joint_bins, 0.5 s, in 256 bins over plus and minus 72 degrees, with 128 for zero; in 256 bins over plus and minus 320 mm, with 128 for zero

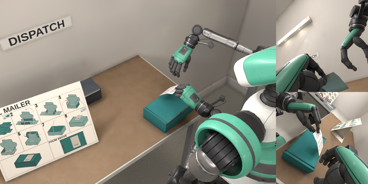R joints 67 41 -56 74 101 -85 -66, 530 -171 162, 0 0 -100, -6 100 0, 40, tips 15 19 125, 21 74 125, 4 74 125, -12 75 121, -28 77 109. L joints 20 11 -69 108 103 77 -89, 445 -56 172, 89 -3 -45, -45 -22 -87, 0, tips 16 -41 123, 17 -51 125, 6 -45 63, -10 -43 56, -22 -42 51. Torso joints 327. Base. Camera -209 762 1137, 54 -48 -69, -65 -76 1

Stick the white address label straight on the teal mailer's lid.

128 128 128 127 128 127 126 106 128 128 128 128 128 128 128 128 128 128 128 128 128 128 128 128 128 128 128 128 128 128 0 128 128 128 128 128 128 128 128 128 128 128 128 128 128 128 128 128 128 128
